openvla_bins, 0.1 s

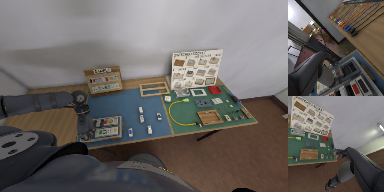R 528 85 316, 0 60 80, 46 -71 53, 96, tips 15 -12 123, 21 106 124, 4 106 125, -13 107 122, -28 104 102. L -319 209 564, 0 60 80, -14 -79 60, 41, tips 15 -18 124, 24 -74 126, 6 -74 125, -10 -42 58, -22 -42 52. Base. Camera 655, 0 -60 -80

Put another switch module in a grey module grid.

128 128 128 128 128 128 255 128 128 128 128 128 128 128 128 128 128 128 128 128 128 128 128 130 131 126 129 129 68 128 128 128 128 128 128 128 128 128 128 128 128 128 128 128 128 128 128
